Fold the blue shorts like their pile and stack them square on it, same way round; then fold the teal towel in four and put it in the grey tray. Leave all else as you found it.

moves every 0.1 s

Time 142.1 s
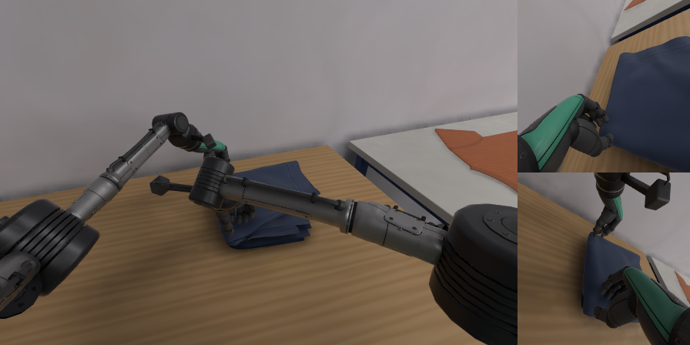C533 R480603352500600502514498599022t515529625i521565625m503565626r487565622l472567609e552551283 L468602403501600502441502419021t515471624i521436625m504435625r487435622l472432609e428562304 E514524

R500474499i500499500m501500499 L501474499
R501478500t500499500i500501500m501501499r500501500l500501500e502487502 L500477499t500501501i500499500m500499500r500499500l501499500
R502483499500498500500 L499483499
R505486497501496500500t500498500m500502500r500502500l500502500 L499487497i500498500m500498500r500498500l500498500e494494500
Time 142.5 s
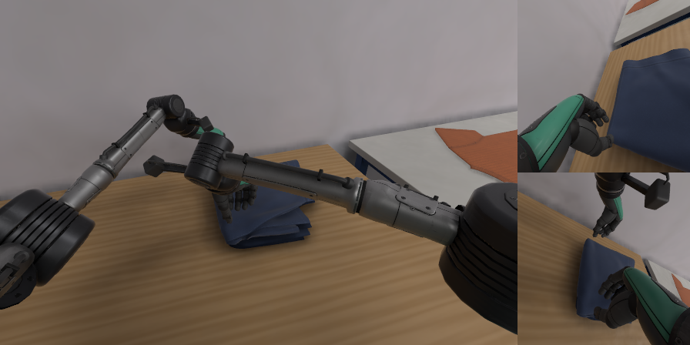C534 R481592351500600502512498599023t515528625i521566625m504566625r487566622l472568609e553545284 L468591403501600502441502419023t515473625i521435625m504434625r487434622l473432609e427559305 E514524

R510488495501496500500 L498488495500500499500l500499500
R513489493500496500500t500498500i500501500m500502500r500502500l500502500 L497489491t500501500i500498500m500498500r500498500l500498500
R517490491500496500500 L496490488500501500500
R522490489500495500500t500498500i500502500m500502500r500502500l500502500 L494491486500501500500t500502500i500498500m500498500r500498500l500498500
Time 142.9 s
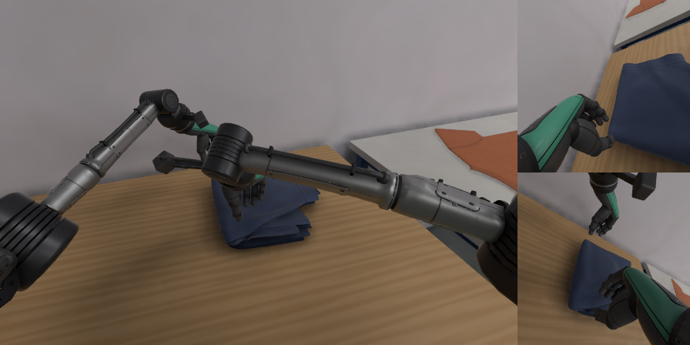C533 R487588349500600503506497600026t514526625i521567625m504568625r487568622l472570609e562544283 L466587399502600503440503420026t515473625i521433625m504432625r487432622l473430609e423559304 E514524

R526490487500495500500 L493491484m500499500
R529490486501496500500i500502500m500502500l500502500 L493491482500500499500t500502500i500498500m500498500l500498500
R531491484501496500500t501499500r500501500e536496490 L492490481501501499500t500502500
R534491482500496500500t501498500i500502500m500502500r500502500l500502500e540495486 L491491479t500502500i500498500m500498500r500498500l500498500
